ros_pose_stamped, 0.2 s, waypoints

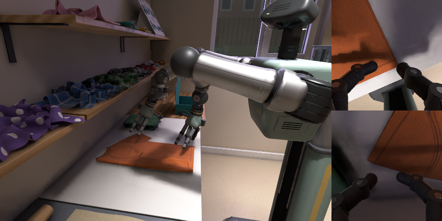R 675 -202 817, 41 1 -91, -1 100 0, 26, tips 0 -23 145, 23 103 129, 0 21 147, -23 103 129. L 378 -126 810, 12 -8 -99, -50 -87 1, 26, tips 0 23 145, 23 -98 133, 0 -21 147, -23 -99 132. Base. Camera 364 789 1268, 15 -93 -32, -99 -17 2
right_pose: {position: {x: 0.6750, y: -0.2018, z: 0.8172}, orientation: {x: -0.005, y: 0.977, z: 0.002, w: 0.211}}
right_gripper: {position: 0.0262}
right_thumb: {thumb_x: 0.0000, thumb_y: -0.0226, thumb_z: 0.1446}
right_index: {index_x: 0.0230, index_y: 0.1027, index_z: 0.1291}
right_middle: {middle_x: 0.0000, middle_y: 0.0213, middle_z: 0.1466}
right_ring: {ring_x: -0.0230, ring_y: 0.1029, ring_z: 0.1288}
left_pose: {position: {x: 0.3780, y: -0.1258, z: 0.8099}, orientation: {x: 0.963, y: -0.259, z: 0.069, w: 0.022}}
left_gripper: {position: 0.0261}
left_thumb: {thumb_x: 0.0000, thumb_y: 0.0231, thumb_z: 0.1454}
left_index: {index_x: 0.0230, index_y: -0.0977, index_z: 0.1334}
left_middle: {middle_x: 0.0000, middle_y: -0.0207, middle_z: 0.1466}
left_ring: {ring_x: -0.0230, ring_y: -0.0989, ring_z: 0.1324}
base: {forward: 0.0000, left: 0.0000, turn_left: 0.000}

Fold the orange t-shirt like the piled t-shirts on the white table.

right_pose: {position: {x: 0.6762, y: -0.2036, z: 0.8074}, orientation: {x: -0.005, y: 0.977, z: 0.002, w: 0.211}}
right_gripper: {position: 0.0265}
right_thumb: {thumb_x: 0.0000, thumb_y: -0.0230, thumb_z: 0.1444}
right_index: {index_x: 0.0230, index_y: 0.1021, index_z: 0.1290}
right_middle: {middle_x: 0.0000, middle_y: 0.0212, middle_z: 0.1461}
right_ring: {ring_x: -0.0230, ring_y: 0.1023, ring_z: 0.1289}
left_pose: {position: {x: 0.3758, y: -0.1226, z: 0.8018}, orientation: {x: 0.963, y: -0.259, z: 0.069, w: 0.022}}
left_gripper: {position: 0.0263}
left_thumb: {thumb_x: 0.0000, thumb_y: 0.0230, thumb_z: 0.1454}
left_index: {index_x: 0.0230, index_y: -0.1021, index_z: 0.1292}
left_middle: {middle_x: 0.0000, middle_y: -0.0217, middle_z: 0.1471}
left_ring: {ring_x: -0.0230, ring_y: -0.1029, ring_z: 0.1287}
base: {forward: 0.0001, left: -0.0002, turn_left: 0.000}
